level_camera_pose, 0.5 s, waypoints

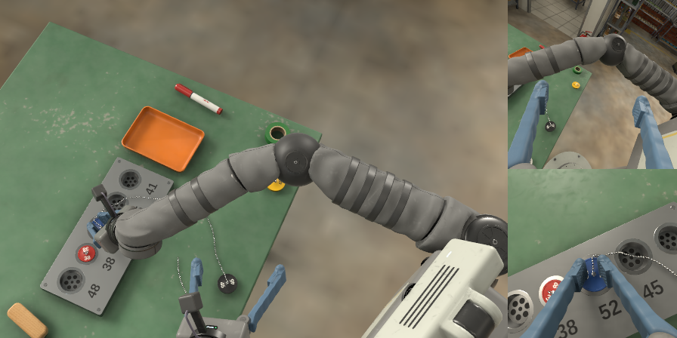R -250 1434 546, -45 81 38, 64 0 77, 16. L 45 1057 325, 26 44 86, 95 -27 -15, 124. Camera 1475, 6 90 43, 100 -7 0
R438858387455581538564500577016 L511764331526544586595473485124

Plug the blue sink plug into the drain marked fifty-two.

R437859387455581538564500577016
